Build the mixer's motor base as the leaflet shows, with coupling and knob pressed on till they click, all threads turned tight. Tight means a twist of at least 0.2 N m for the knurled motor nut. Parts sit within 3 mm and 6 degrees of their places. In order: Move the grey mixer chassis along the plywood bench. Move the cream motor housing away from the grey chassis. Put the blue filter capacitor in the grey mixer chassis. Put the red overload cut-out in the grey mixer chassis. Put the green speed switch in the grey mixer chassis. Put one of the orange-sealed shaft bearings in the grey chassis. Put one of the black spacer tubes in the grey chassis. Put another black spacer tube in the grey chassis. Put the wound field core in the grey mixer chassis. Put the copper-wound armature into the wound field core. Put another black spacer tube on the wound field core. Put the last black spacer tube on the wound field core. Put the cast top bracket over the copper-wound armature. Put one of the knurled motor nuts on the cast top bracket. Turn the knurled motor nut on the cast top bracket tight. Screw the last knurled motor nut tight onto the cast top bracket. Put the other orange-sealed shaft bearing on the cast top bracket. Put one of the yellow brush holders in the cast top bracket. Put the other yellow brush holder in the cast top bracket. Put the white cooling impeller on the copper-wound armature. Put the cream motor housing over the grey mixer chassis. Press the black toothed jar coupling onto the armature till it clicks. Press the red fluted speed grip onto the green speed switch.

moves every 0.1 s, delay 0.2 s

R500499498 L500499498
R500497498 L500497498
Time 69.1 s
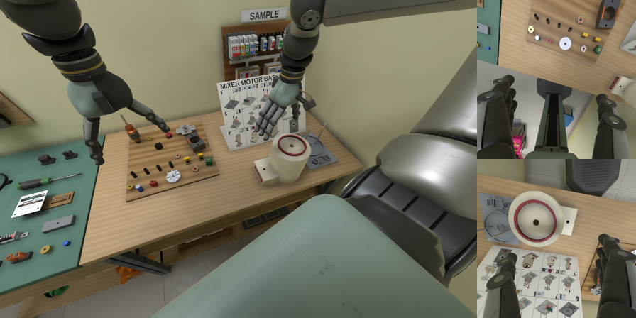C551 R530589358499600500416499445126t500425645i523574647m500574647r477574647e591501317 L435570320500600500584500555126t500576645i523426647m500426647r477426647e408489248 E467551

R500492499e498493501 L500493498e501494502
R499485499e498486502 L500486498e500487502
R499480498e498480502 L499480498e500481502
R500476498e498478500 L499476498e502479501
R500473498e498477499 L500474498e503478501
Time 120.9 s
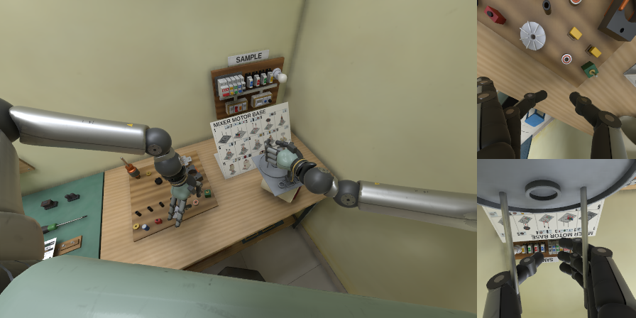C551 R526619362458527587410500456021t500471641i523512643m500509643r477511643e627575272 L449658321510599496554498584034t500529645i523401632m500477647r477398630e382548308 E507551

R456499476499499499500e472521523 L451506482501499503500t500497500m500500501e468510459
R457501476e468524522 L451506482501500503500t500500501i500497498m500489503e471510456
R460507476499499500500e465527518 L451507482500500503500
R467518480499499500500e466528512 L453506482500499503500i500496496r500496496
R478531485e473527504 L456506484501499503500
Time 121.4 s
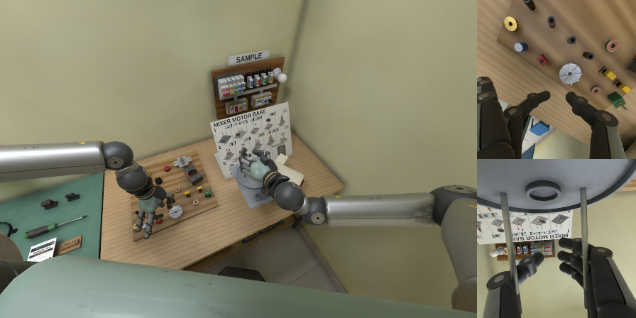C551 R503620351457527586411500455021t500471641i523513643m500509643r477511643e613587283 L422662311505600497553500585025t500524644i523401632m500481646r477402633e363554285 E507551

R490537491499499499500e483522497 L463507486501499503500i500498498
R498541495e489517495 L472509488
R502542498e491514495 L483512492500500502500r500496496
R502541498e491513495 L491514496500500502500
R501537498e491512495 L497511498
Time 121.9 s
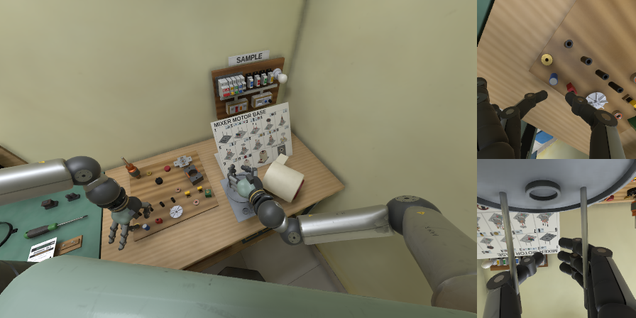C551 R494639346456526586411500455021t500471641i523512643m500509643r477511643e601601285 L401667305501600498552502586028t500523645i523398629m500478646r477402633e355557264 E507551

R501534497498499499500e491511496 L500507499
R500526497e492508497 Lr500496496
R501519498e494506498
R501511498e496503500 L501499498
R501505498e498501501
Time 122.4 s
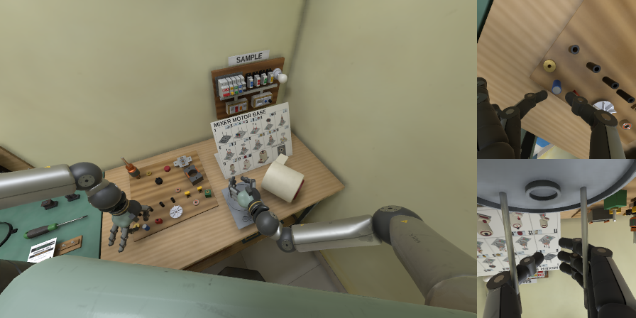C551 R494659346456526586411500454021t500471641i523512643m500509643r477511643e596609281 L400671304499600498552502586028t500523645i523397629m500478646r477403634e355557265 E507551

R501500498e499499501
Re500498502 Lr500496497
hold
hold
Lr500496496
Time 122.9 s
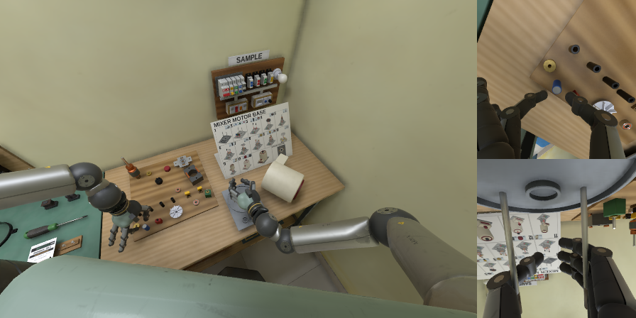C551 R494661346456527585411500454021t500471641i523512643m500509643r477511643e595610281 L400671304499600498552502586028t500523645i523397629m500478646r477402633e355557265 E507551

hold
R503498499 L502498499r500496497
Lr500497498
L502499499r500497497
Lr500499499
Lr500498498
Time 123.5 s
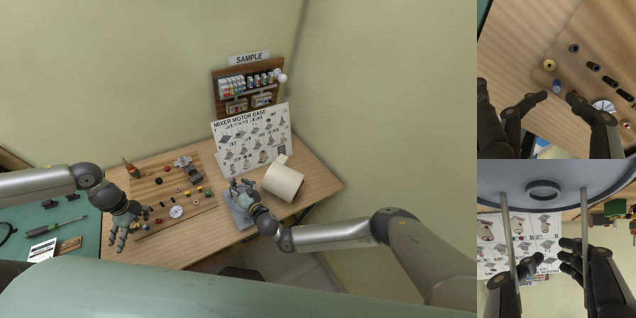C551 R495661346455527585411500454021t500471641i523512643m500509643r477511643e595610281 L400671304499600498551502586028t500523645i523397629m500478646r477398630e355557265 E507551

hold
R501499498
R501501498
R501502498
R501502498
R501502498
R501502498
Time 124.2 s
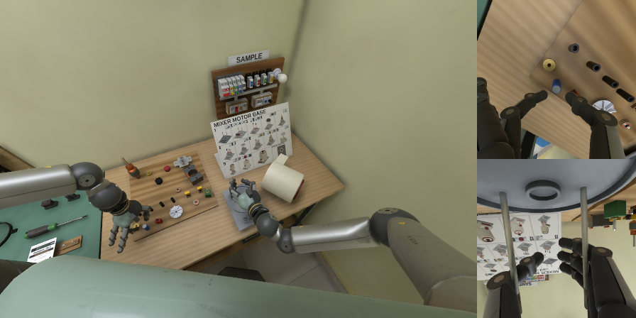C551 R495662346455527585411500454021t500471641i523512643m500509643r477511643e595610280 L400671304499600498551502586028t500523645i523397629m500478646r477399631e355557265 E507551

R502502498t500515498m500490496
R502502498
R501502498
R500502498
R501502499m500492498
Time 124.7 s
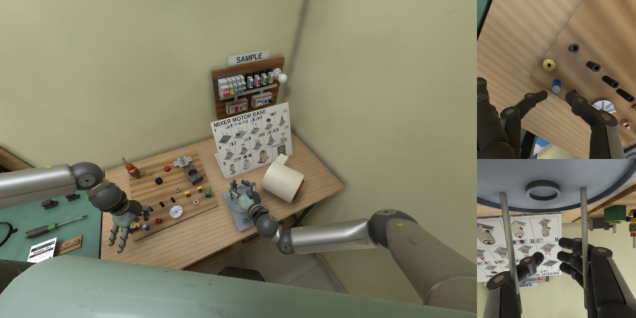C551 R495665346456527585411500454020t500470641i523512643m500508642r477511643e594611280 L400671304499600498551502586028t500523645i523397629m500478646r477399631e355557265 E507551

R501503499499500499500
R501497499
R501497499
hold
hold
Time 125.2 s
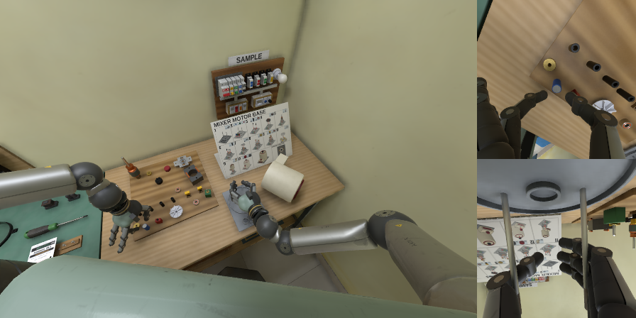C551 R495665346455527585411500454021t500470641i523513643m500508642r477511643e594612280 L400671304499600498551502586028t500523645i523397629m500478646r477399631e355557266 E507551

hold
hold
R500499499
R500501499500500500500t500512499i500490497m500494499r500495499
Rt500504500i500496499m500498500r500498500
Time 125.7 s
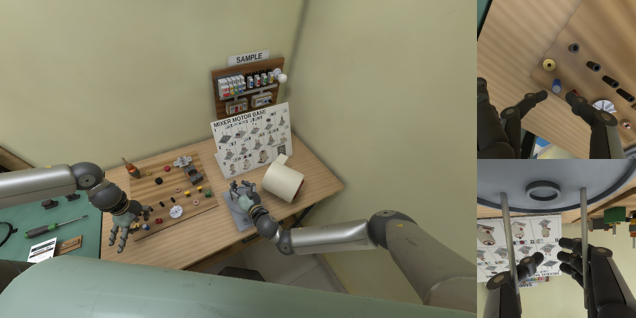C551 R495665346455527585411500454021t500470641i523512643m500508642r477511643e594612279 L400671304499600498551502586028t500523645i523397629m500478646r477399631e355557265 E507551

R501501499t500499500i500501500m500500499r500501500
Rm500500499
Rt500501500m500500499
Rt500501500i500500499m500501500r500500499
R501500499500500500500t500499500i500502500m500503501r500502500
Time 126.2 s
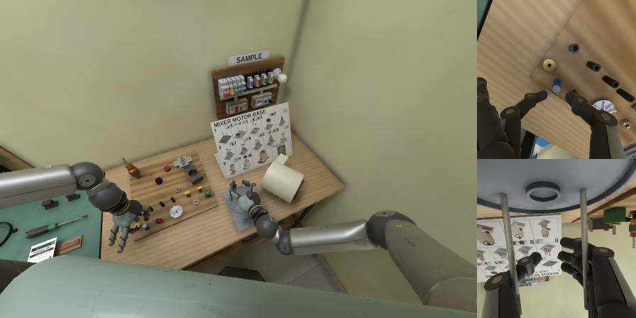C551 R495665346455526586411500454026t500466642i523515644m500510642r477513643e594612279 L400671304499600498551502586028t500523645i523397629m500478646r477399631e355557266 E507551

Rt500494501i500510501m500511502r500511501
Rt500488502i500521502m500523503r500522502
Rt500483503i500526502m500529503r500529503
Rt500480502m500523502r500521502
Rt500486501i500514501m500516501r500514501
R501499499t500490500i500510500m500512500r500510500
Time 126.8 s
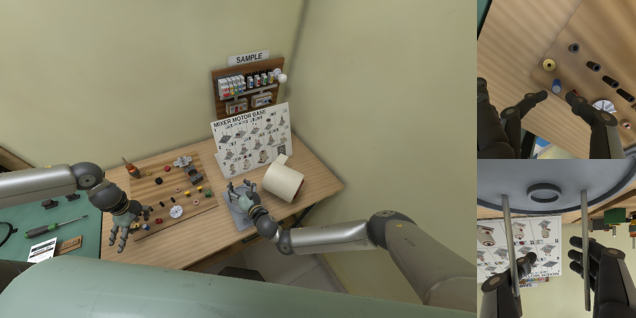C551 R495666346455526585411500454058t500456644i523534646m500531646r477533646e594612279 L400671304499600498551502586028t500523645i523397629m500478646r477399631e355557265 E507551

Rt500491500i500511500m500511500r500510500
Rt500490500i500511500m500511500r500511500
Rt500489500i500511500m500511500r500510500
Rt500494500i500507500r500507500
Rt500498500
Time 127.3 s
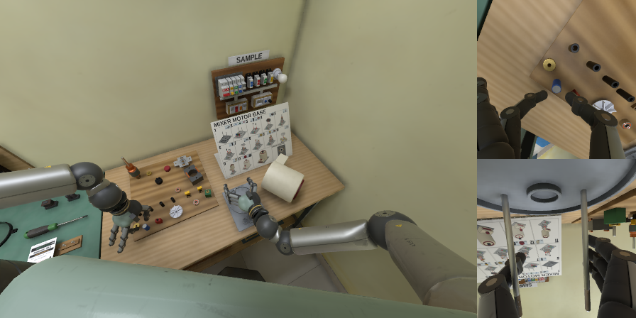C551 R495666346455526585411500454098t500438645i523554646m500553647r477553647e594612279 L400671304499600498551502586028t500523645i523397629m500478646r477399631e355557265 E507551

Rt500501500
Rt500502500
Rt500502500
R503499496t500502500
R505498491t500503500
R508497485t500503500
R510496480
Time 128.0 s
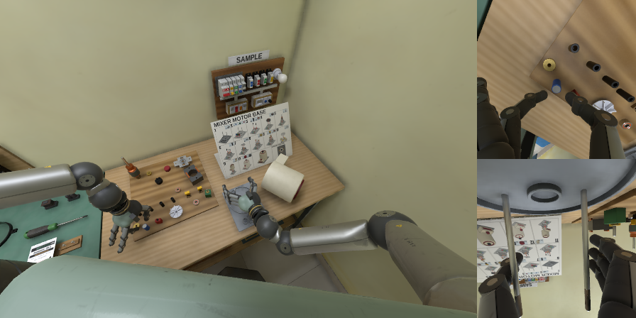C551 R495666346455526586411500454108t500435645i523560647m500560647r477560647e594612279 L400671304499600498551502586028t500523645i523397629m500478646r477399631e355557265 E507551

R513495476
R514495473
R513496475e511499491
R510497480
R507497487
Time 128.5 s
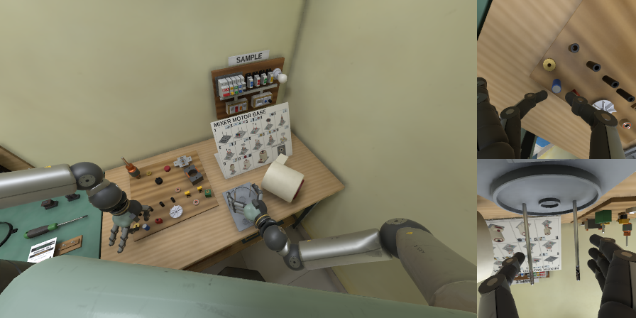C551 R501664335455526585411500454105t500438645i523560647m500560647r477560647e600612274 L400671304499600498551502586028t500523645i523397629m500478646r477399631e355557265 E507551

R504498491
hold
R502499498
hold
hold
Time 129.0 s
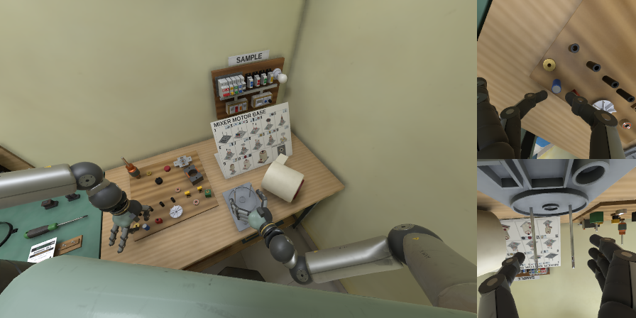C551 R504663329455526586411500454105t500438645i523560647m500560647r477560647e603613271 L400671304499600498551502586028t500523645i523397629m500478646r477399631e355557266 E507551

R504499494500499500500
R508498489500498501500
R511497484500498501500e514497488
R512496480500498501500e516498481
R513496478501498501500e516497482
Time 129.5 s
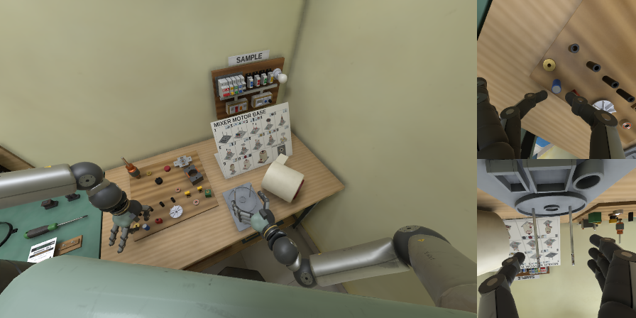C551 R506662326454526585412500452105t500438645i523560647m500560647r477560647e605612270 L400671304499600498552502586028t500523645i523397629m500478646r477399631e355557265 E507551

R514496478501498502500
R514496479500498503500
R515496479498499505500t500498500i500502500m500502500r500503500e518493482
R515496479495500509500t500494500i500506500m500506500r500506500
R515496479493501512500t500491500i500509500m500509500r500509500
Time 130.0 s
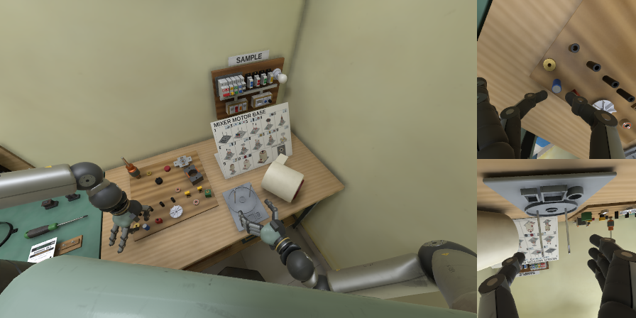C551 R513661315450525583414496449105t500438645i523560647m500560647r477560647e613610261 L400671305499600498551502586028t500523645i523397629m500478646r477399631e355557266 E507551

R517497482493502514500t500489500i500510500m500510500r500510500
R519498485492502514500i500508500m500508500r500508500e516488482
R520498488492502514500t500495500m500504500e518486478
R520498490492502514500
R521499492492502514500
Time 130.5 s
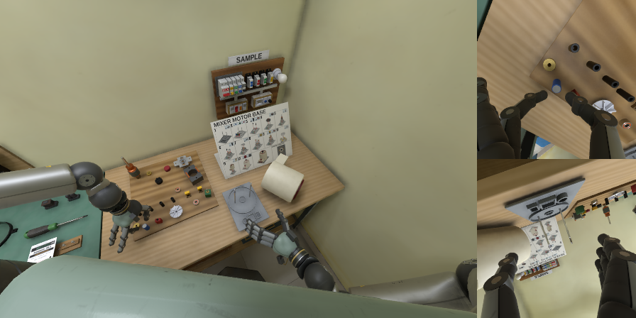C551 R522659305446524581417470453126t500426645i523574646m500574647r477574647e622604251 L400671305499600498551502586028t500523645i523397629m500478646r477399631e355557266 E507551

R522500495491501514500
R522500499491501514500
R522501501491502514500
R521501502492502513500
R521500503492502513500
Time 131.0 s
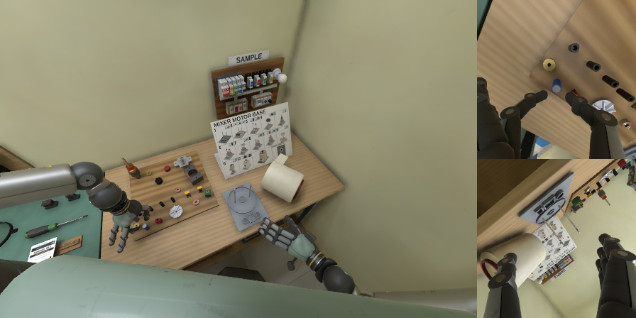C551 R533659303442522578428442463126t500424645i523574647m500574647r477574647e630595243 L400671305499600498551502586028t500523645i523397629m500478646r477399631e355557266 E507551

R521500503491501513500
R521501504490501513500
R520502505490502513500
R519501505491502513500
R520501505491501513500
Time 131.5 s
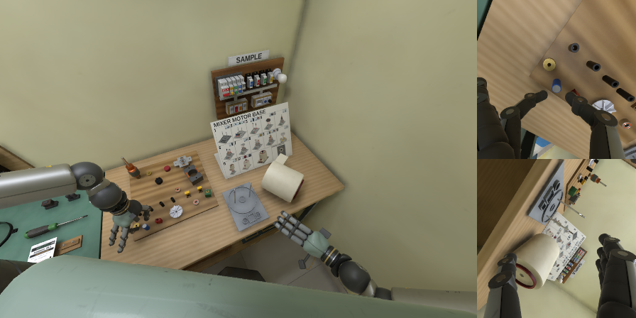C551 R544660305439521576444420477126t500424645i523574647m500574647r477574647e635587239 L400671305499600498551502586028t500523645i523397629m500478646r477399631e354557266 E507551

R520501505491501513500
R519501504490501513500
R519500504490501513500e503492499
R519501505490502513500e502494501
R518502505490502513500
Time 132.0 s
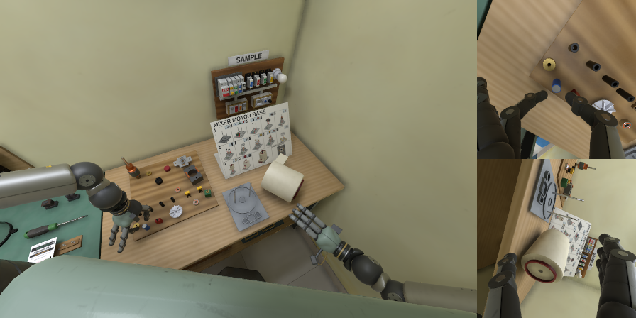C551 R555661308435519574466406494126t500424645i523574647m500574647r477574647e637583237 L400671305499600498551502586028t500523645i523397629m500478646r477399631e354557266 E507551

R517502506490501513500
R517502507489501512500
R516502508489501512500
R516502509490501512500
R515503510490501512500
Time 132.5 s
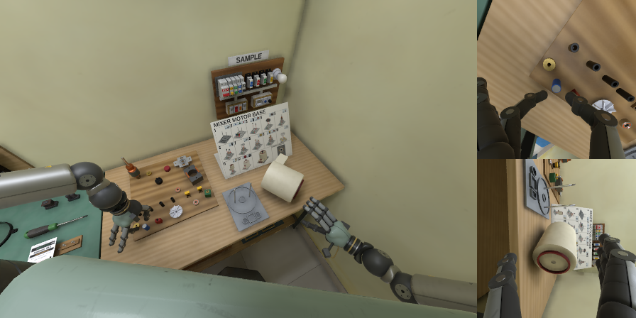C551 R564662312432518571489402514126t500424645i523574647m500574647r477574647e637581237 L400671305499600498551502586028t500523645i523397629m500478646r477399631e354557266 E507551

R512503510489501512500
R510503511489500512500
R508504513489500512500
R508504514489501512500
R507504513489501512500
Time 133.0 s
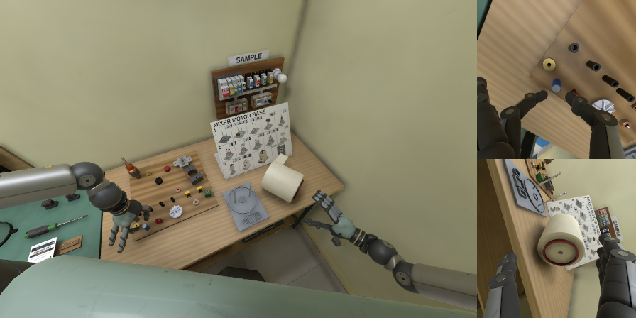C551 R571664318428516568511407534126t500424645i523574647m500574647r477574647e637582238 L400671305499600498551502586028t500523645i523397629m500478646r477399631e354557266 E507551

R505504512489501511500
R503504511489501511500
R502503510488500512500
R501503510488500512500
R502503511488501511500
